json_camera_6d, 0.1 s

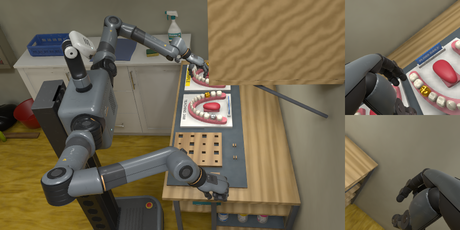R 148 274 1061, 9 73 68, 100 -7 -6, 13, tips 17 26 123, 25 66 125, 6 44 75, -13 40 67. L 148 -229 1790, 12 73 67, -99 2 15, 55, tips 17 -11 124, 27 -82 125, 6 -82 125, -13 -40 67. Camera 1270, -9 -72 -69
{"right": {"position": [0.148, 0.274, 1.061], "rotation": [-0.007, -0.683, 0.730, 0.996, -0.072, -0.058], "gripper": 0.013, "thumb": [0.017, 0.026, 0.123], "index": [0.025, 0.066, 0.125], "middle": [0.006, 0.044, 0.075], "ring": [-0.013, 0.040, 0.067]}, "left": {"position": [0.148, -0.229, 1.790], "rotation": [-0.091, 0.682, -0.726, -0.989, 0.025, 0.147], "gripper": 0.055, "thumb": [0.017, -0.011, 0.124], "index": [0.027, -0.082, 0.125], "middle": [0.006, -0.082, 0.125], "ring": [-0.013, -0.040, 0.067]}}

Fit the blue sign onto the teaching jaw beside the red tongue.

{"right": {"position": [0.148, 0.274, 1.061], "rotation": [-0.006, -0.682, 0.731, 0.996, -0.070, -0.057], "gripper": 0.013, "thumb": [0.017, 0.025, 0.123], "index": [0.025, 0.067, 0.125], "middle": [0.006, 0.043, 0.074], "ring": [-0.013, 0.040, 0.067]}, "left": {"position": [0.129, -0.238, 1.803], "rotation": [-0.090, 0.687, -0.721, -0.991, 0.013, 0.136], "gripper": 0.055, "thumb": [0.017, -0.011, 0.124], "index": [0.027, -0.082, 0.125], "middle": [0.006, -0.082, 0.125], "ring": [-0.013, -0.040, 0.067]}}
